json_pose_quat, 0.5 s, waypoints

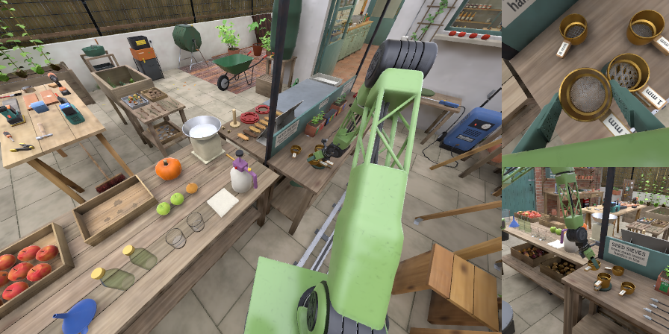R 901 -11 114, 44 30 -85, 55 -83 0, 80. Camera 16 214 915, 65 16 -74, 24 -97 0
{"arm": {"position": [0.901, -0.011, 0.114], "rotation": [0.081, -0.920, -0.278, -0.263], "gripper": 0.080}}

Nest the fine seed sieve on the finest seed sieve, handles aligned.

{"arm": {"position": [0.970, -0.069, 0.149], "rotation": [0.085, -0.917, -0.288, -0.262], "gripper": 0.068}}
